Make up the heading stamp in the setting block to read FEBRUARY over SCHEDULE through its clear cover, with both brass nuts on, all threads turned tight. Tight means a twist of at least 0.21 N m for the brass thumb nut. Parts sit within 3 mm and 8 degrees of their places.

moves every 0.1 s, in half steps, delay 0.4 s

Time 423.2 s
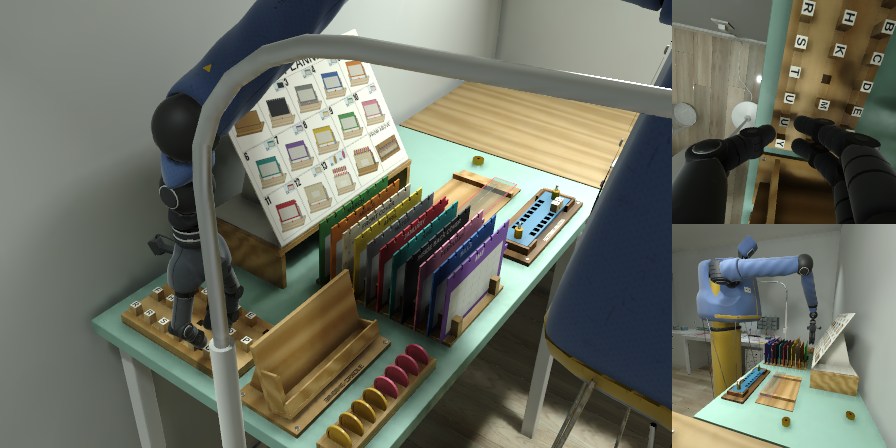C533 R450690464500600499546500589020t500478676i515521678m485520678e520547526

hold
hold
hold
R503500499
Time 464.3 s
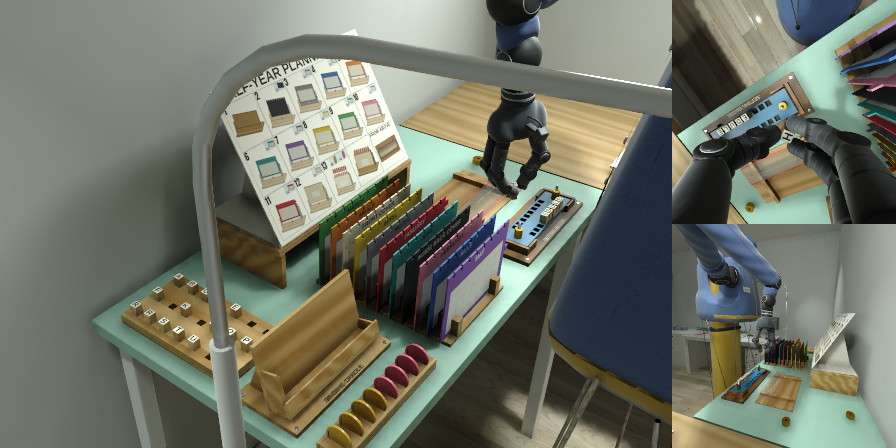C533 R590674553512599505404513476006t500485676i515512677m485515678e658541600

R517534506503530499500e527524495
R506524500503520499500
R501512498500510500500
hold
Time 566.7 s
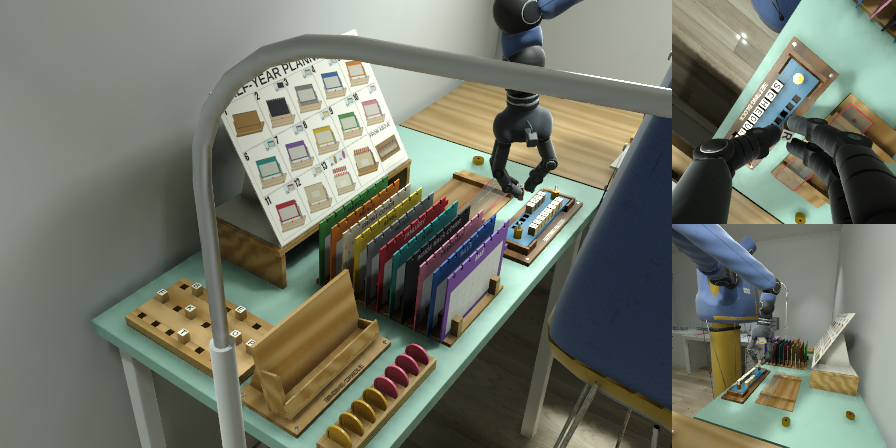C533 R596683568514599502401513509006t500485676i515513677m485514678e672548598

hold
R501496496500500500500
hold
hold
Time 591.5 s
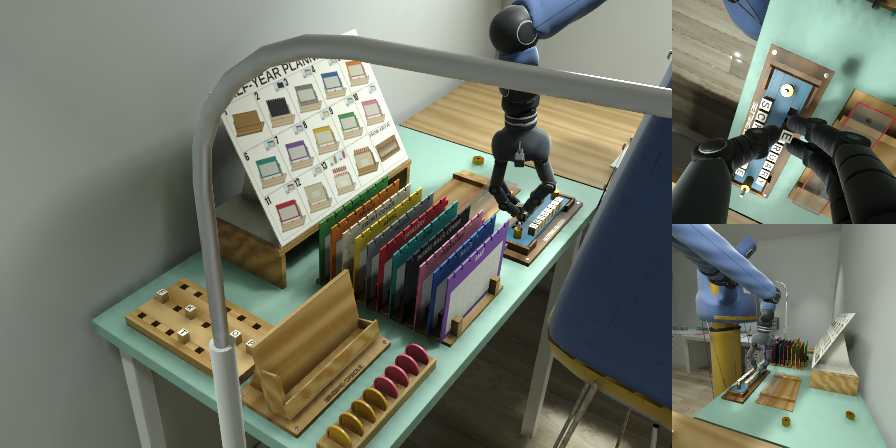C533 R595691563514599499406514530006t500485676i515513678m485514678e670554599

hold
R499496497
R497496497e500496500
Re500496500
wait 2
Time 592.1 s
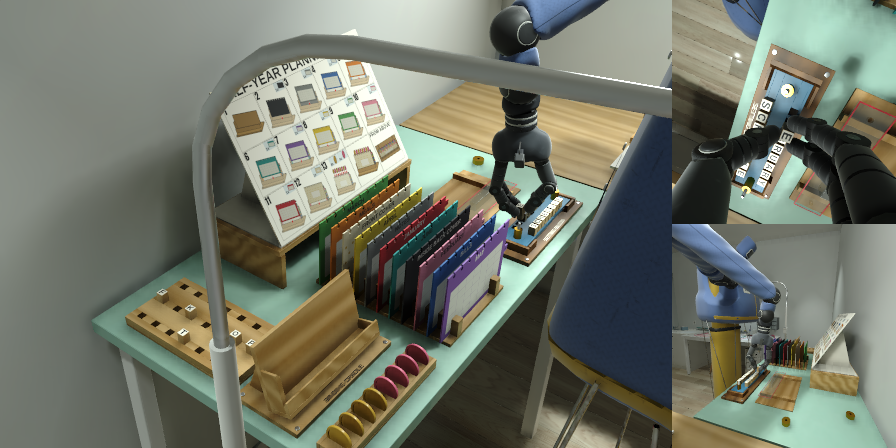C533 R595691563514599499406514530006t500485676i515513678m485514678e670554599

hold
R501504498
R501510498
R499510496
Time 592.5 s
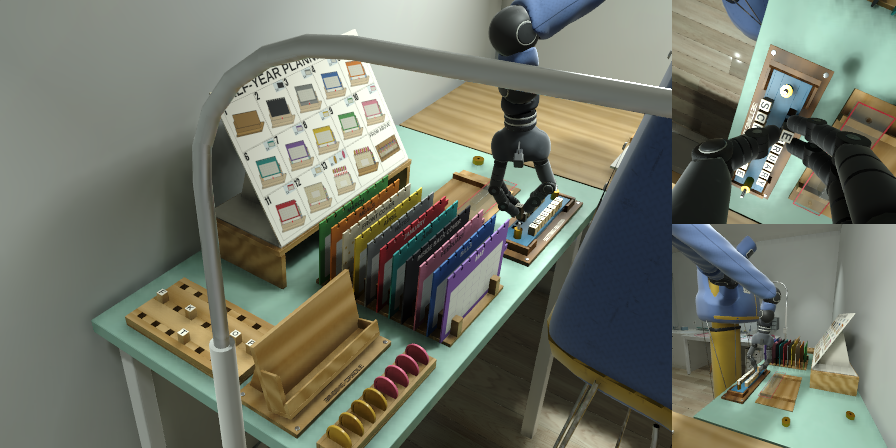C533 R595691563514599499406514530006t500485676i515513678m485514678e669553599

R499508496
R499506497
R501504498
R501504496
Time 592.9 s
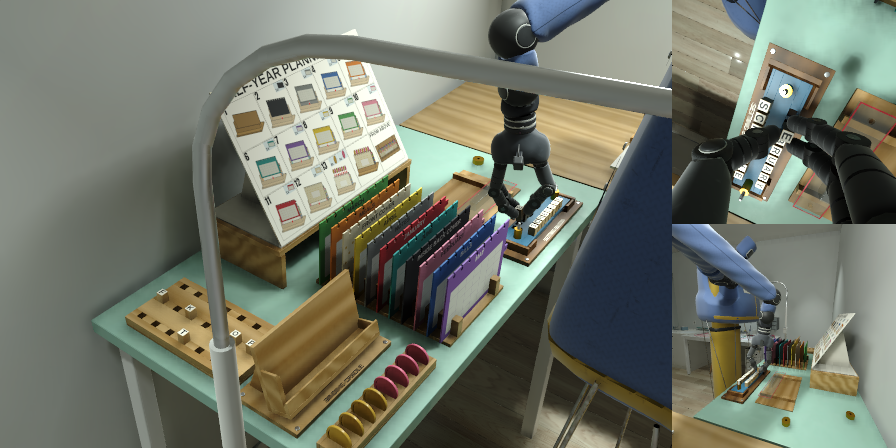C533 R595693563514599499406514530006t500485676i515513678m485514678e669555599

R501504496
hold
hold
hold
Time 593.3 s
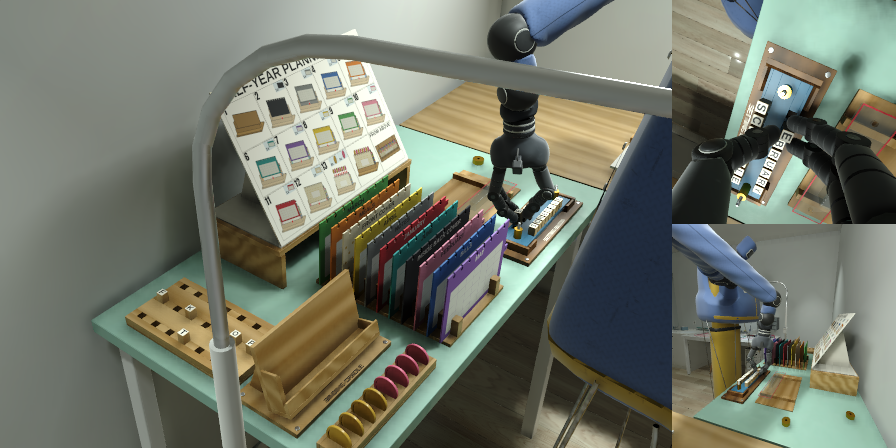C533 R595695563514599499406514530006t500485676i515513678m485514678e668555599

Rt500502500m500498499
Rt500500499i500499500m500499500
Rt500498500i500502500m500502500
Rt500497500i500503500m500503500
Rt500497500i500504500m500503500
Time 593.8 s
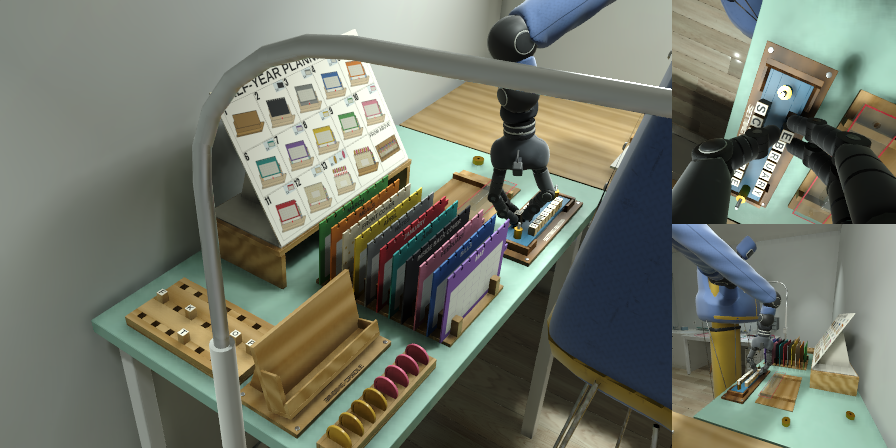C533 R595696563514599499406514530007t500484676i515513678m485514678e668556599

hold
Rt500499500i500503500m500503500
Rm500502500
R499488497t500498501i500504501m500503500
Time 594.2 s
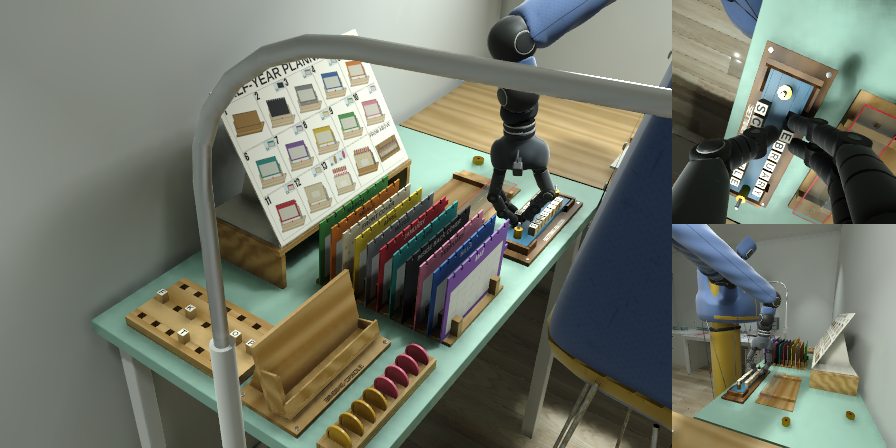C533 R595696563514599499406514530012t500482676i515515678m485516678e668556599

R501470498
R491450490500490500500e501474498
R474432478500470500500t500499500i500501500
R456418467500448500500t500499500
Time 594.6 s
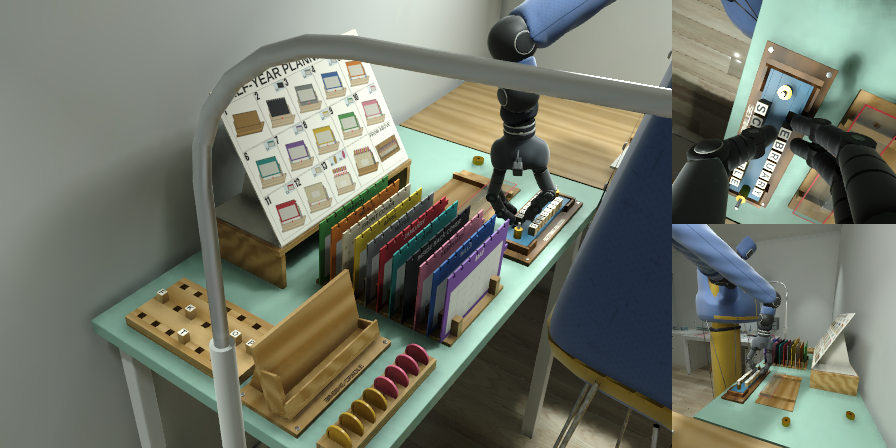C533 R595695563514599499406514530015t500481676i515518678m485519678e668556599

R443408458499434502500e440448502
R431406450499426502500e425440501
R424412445500422500500e413440500
R418430439500420500500e400450496
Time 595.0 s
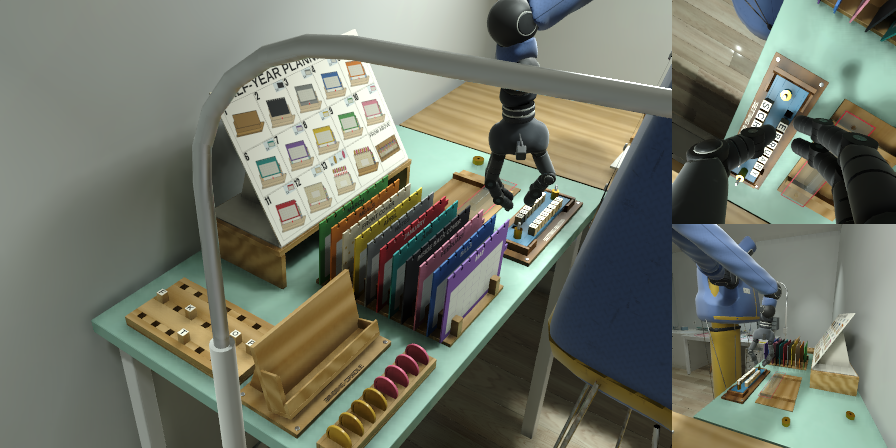C533 R590681559513599502401513509019t500479677i515520678m485520678e664548600

R405454432497420501500e386462491
R400480428497422501500e379478488
R395490426497422501500e378488486
R395496426497422501500e380496478
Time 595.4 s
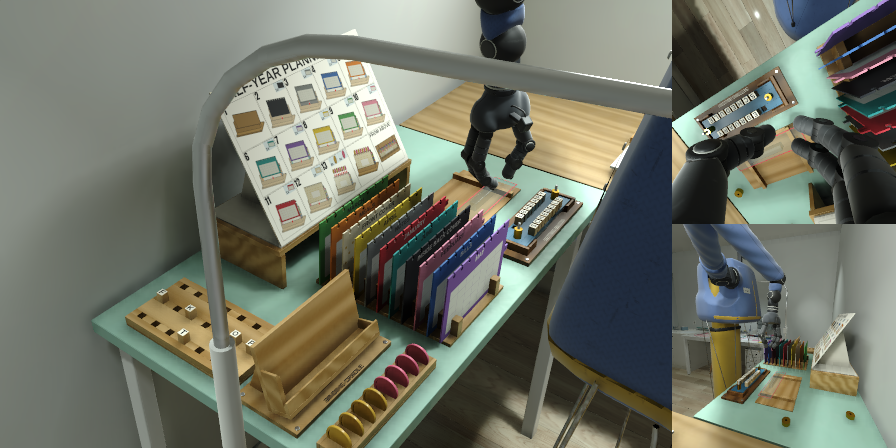C533 R575664549509599508410512458020t500478677i515520678m485520678e650537600

R395498426497422501500e390498475
R397496425495424502500e397498467
R397494427496424501500
R397496427497422501500
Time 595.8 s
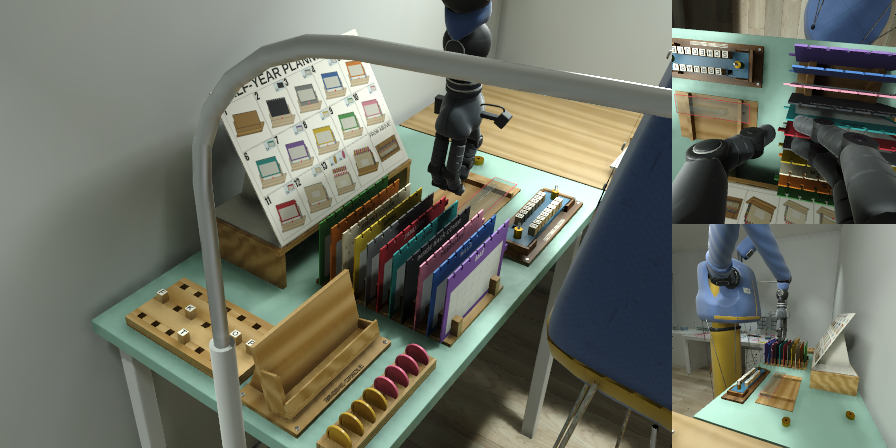C533 R553660534503599511450511414020t500478677i515520678m485520678e620530596

R395498426497422501500e410506461
R396500429496422501500e416502457
R394502428496424501500e417504453
R396508429497424501500e416508449
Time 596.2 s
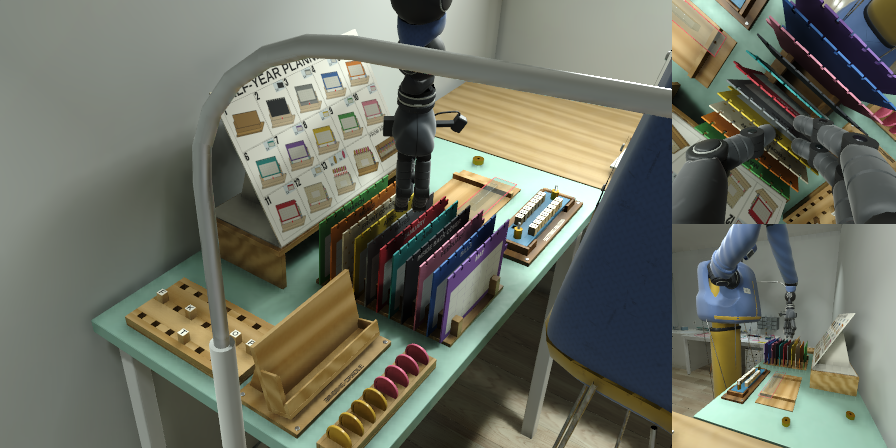C533 R529659518498600509508509401020t500478677i515520678m485520678e593528588

R397514431497422501500e421512448
R395522443498422499500e423516447
R391532461498422499500e428520446
R388538481500422500500e434506442
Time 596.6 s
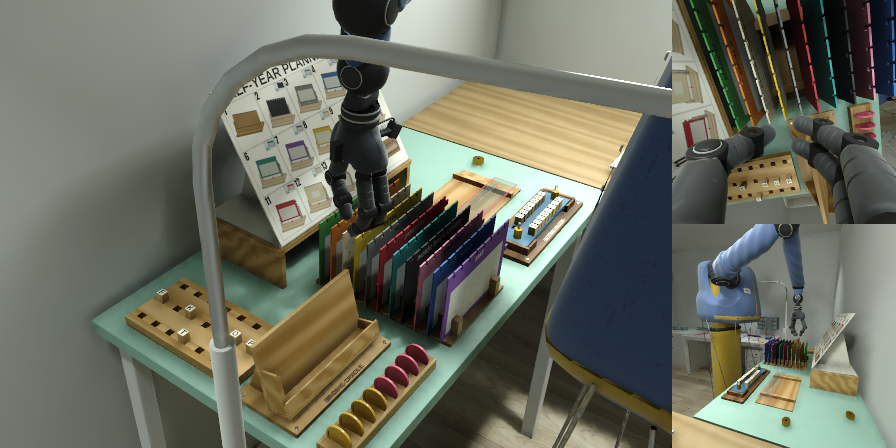C533 R505660501495600504563506423020t500478677i515520678m485520678e571528577

R389540502499424502500e441498440
R388540517499426502500e446506444
R386542523500424500500e441518439
R385544525502424501500e437522428
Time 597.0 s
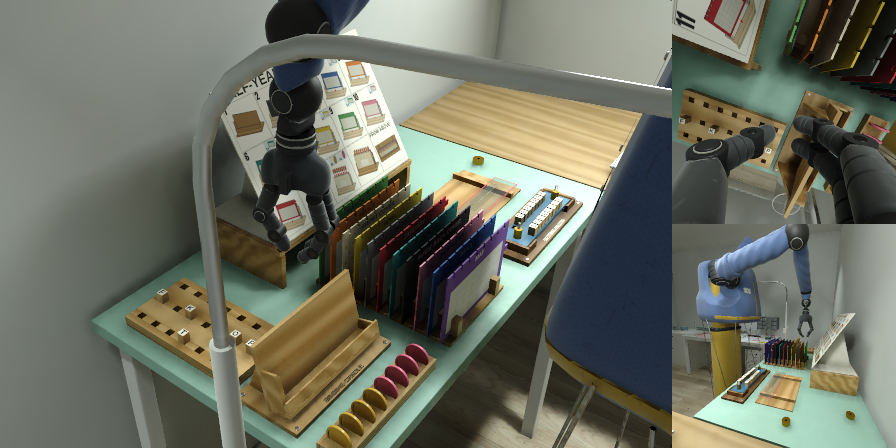C533 R482666490496600500596504473020t500478677i515520678m485520678e552531563

R385544525501424503500e437522422
R387542523503426503500e439538423
R397536520503434503500e448570439
R410534519503442503500e461588456
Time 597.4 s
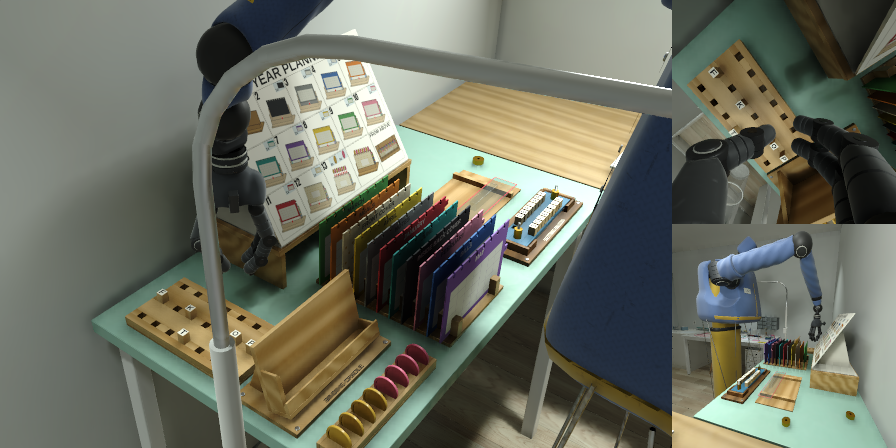C533 R453678494499600498592502539020t500478677i515520678m485520678e533533543

R432532518503452503500e470580464
R453528513503464503500e479566471
R476524508503474503500e488550485
R494518506502484501500e492534493
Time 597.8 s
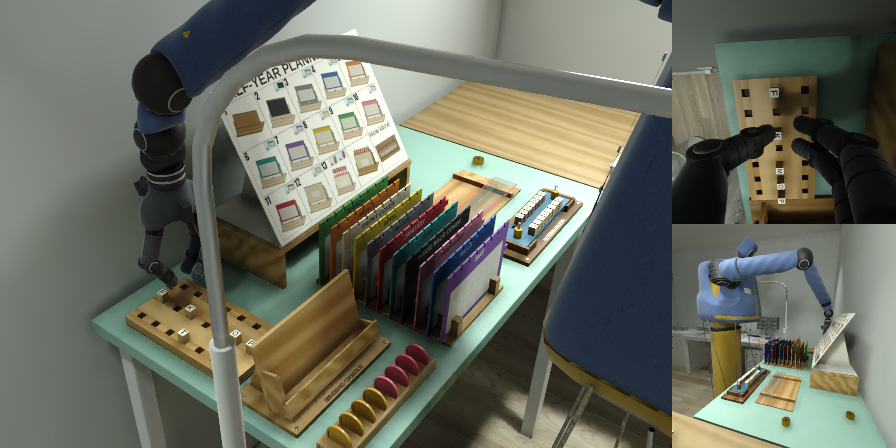C533 R432685497500600498564501577020t500478677i515520678m485520678e524540531

R501508503502494501500
hold
hold
hold
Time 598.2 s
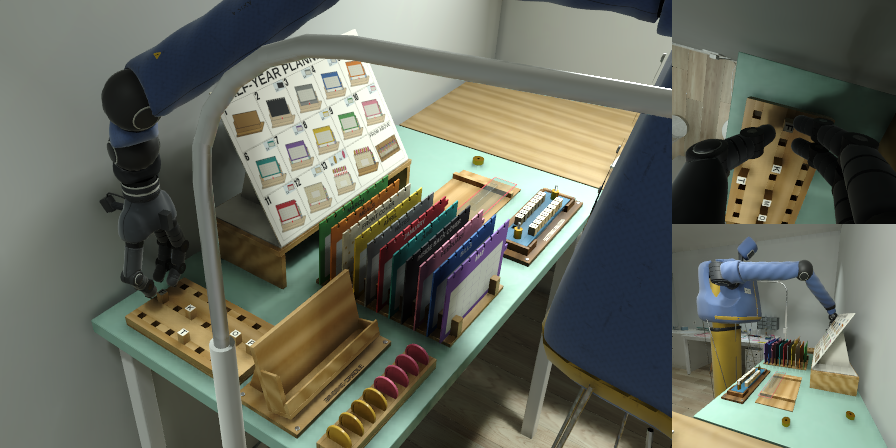C533 R423692499500600499542501591020t500478677i515520678m485520678e519554524

hold
R503498499
R504500499
hold
hold
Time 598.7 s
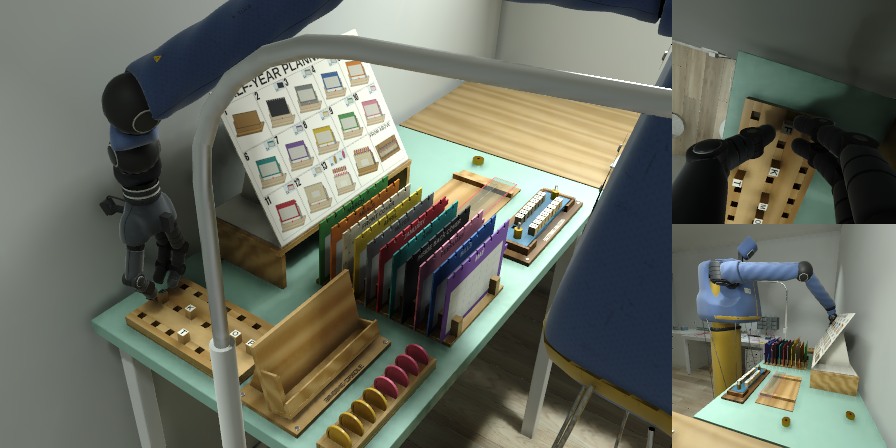C533 R423692500499600500541500591020t500478677i515520678m485520678e518555524

hold
R503506499500498500500
R503516499e497536501
R501520498e498542499
R503520499t500504500i500495500m500495500e497534497
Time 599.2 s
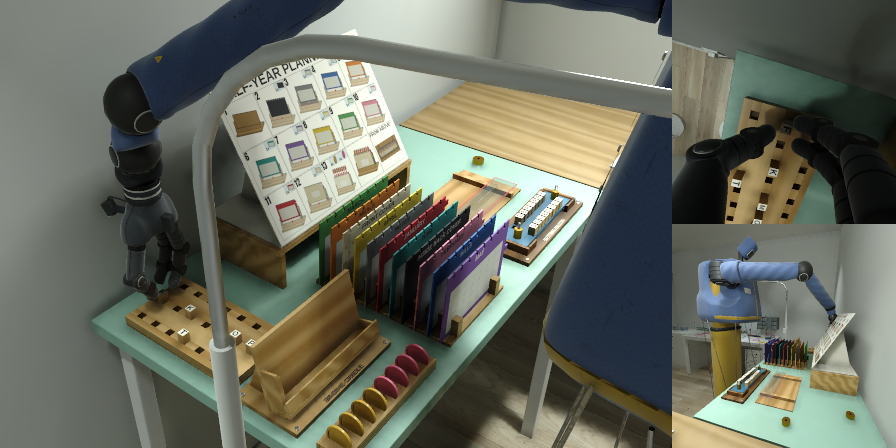C533 R423693500499600500541500591020t500478677i515520678m485520678e519555524

R501510496t500505500i500494500e499526496
R501502498t500505500m500494500e500514494
R503500499t500502499i500498499m500498499
Rt500504499i500496499m500496499
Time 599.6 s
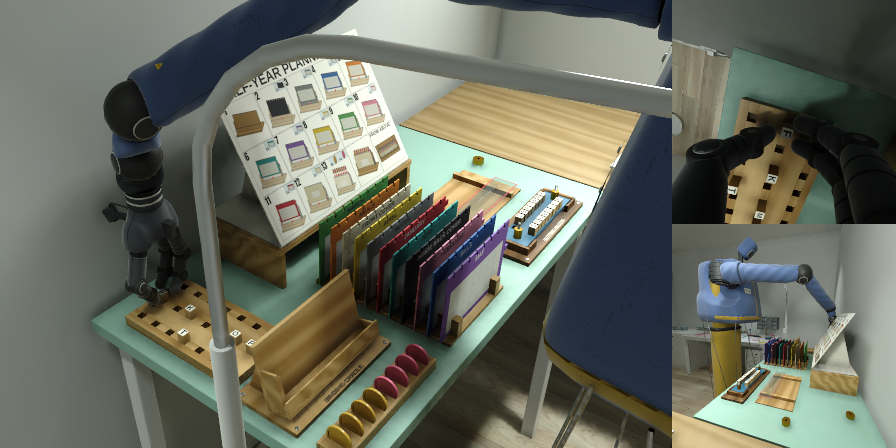C533 R423697500499600500540500592020t500478677i515520678m485520678e519560525

R501484498t500505498i500496498m500496498
R503468499500502500500t500503499i500497499m500497499
R511456500500514500500i500499500
R524448498500530500500
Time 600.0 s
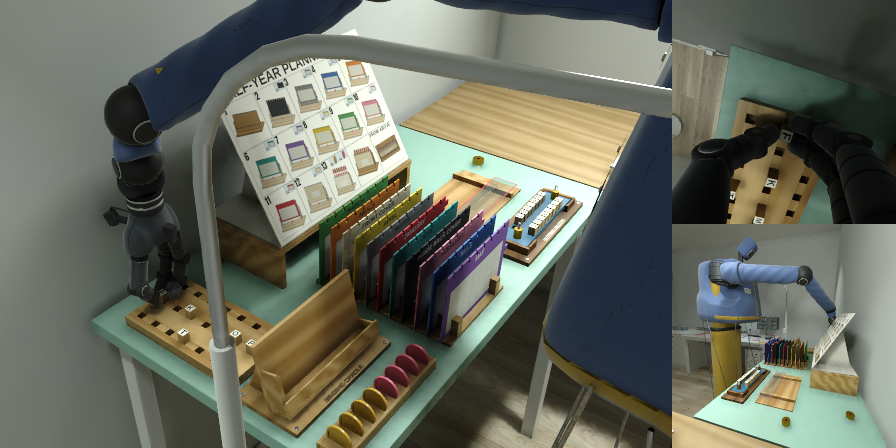C533 R423698500499600500540500592010t500483676i515515678m485515678e519562525

R552438497497548501500m500497499
R583434500497564501500t500503499
R597428503496574501500i500499499m500496499
R599426502496576501500
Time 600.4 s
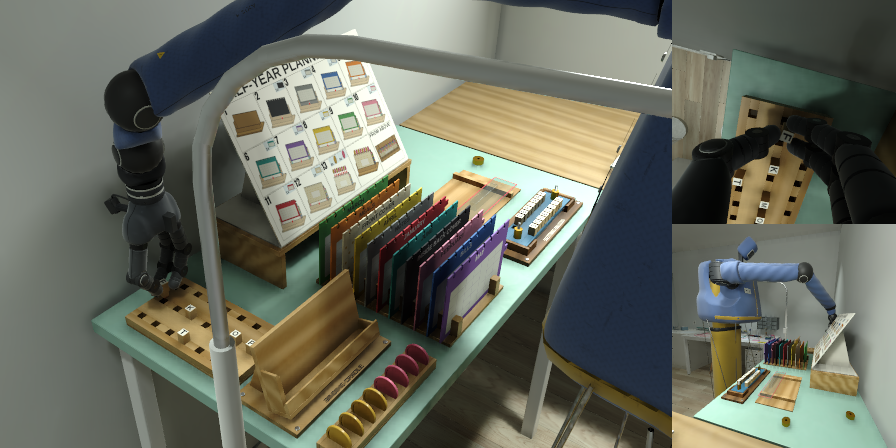C533 R425691500499600500547500588007t500485676i515512677m485515678e520558527

R600426500496576499500t500503499
R599426495496576499500i500499500
R603436499498578499500
R609450503499576497500e568490560
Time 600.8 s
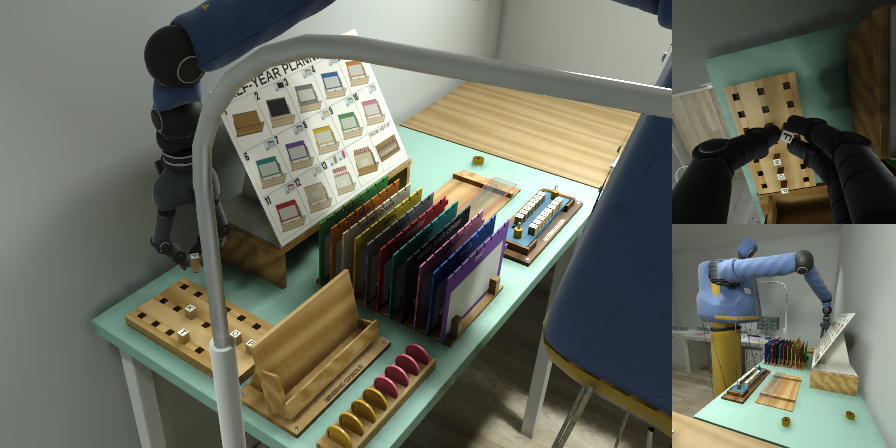C533 R442676501496600499584504554006t500485676i515512677m485515678e533552547

R610464518499576497500e568460552
R611476535498576499500e576434549
R613484545498578499500e581412542
R616488550499580497500e581436540
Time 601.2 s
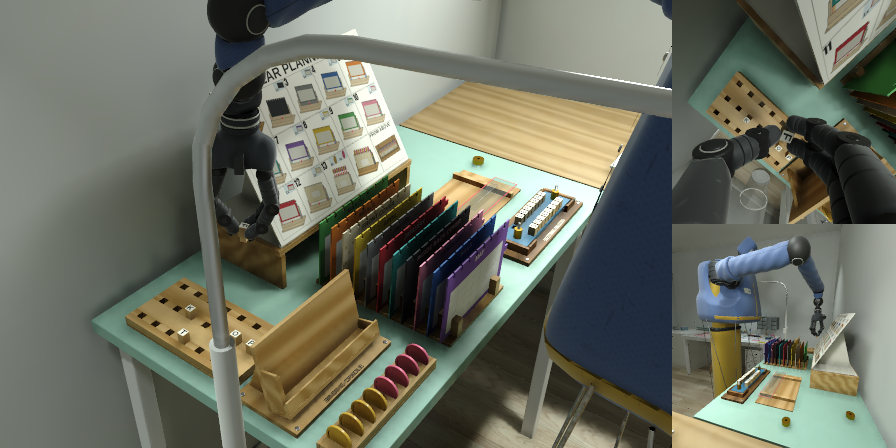C533 R468660501493600500599507491006t500485676i515512677m485514678e554548568

R615490552501580498500e592480552
R616498555501580498500e599504557
R617500553501580498500e588474538
R615500552501580498500e587462529
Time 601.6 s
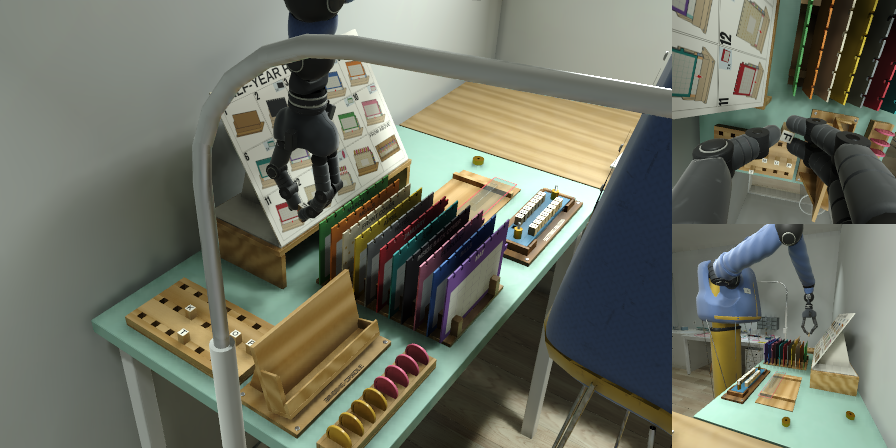C533 R490656510492600503581508443006t500485676i515512677m485514678e567534576

R616498550503580499500e594486534
R616500550503580499500e602508537
R617500553501580496500e607510534
R615500554501580496500e612512532
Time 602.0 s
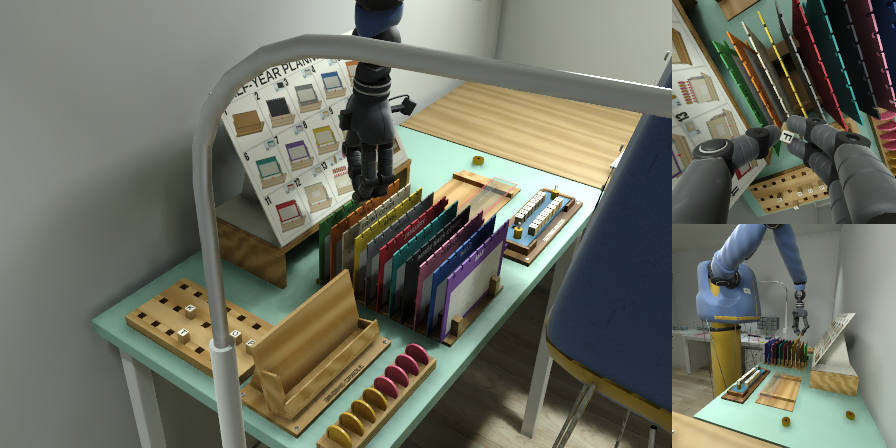C533 R516656523494600507533508406006t500485676i515512677m485514678e587529586

R615502554503582497500e614514526
R615508552504582495500e617518523
R605520546501576496500e613544517
R593536542501570496500e603556514
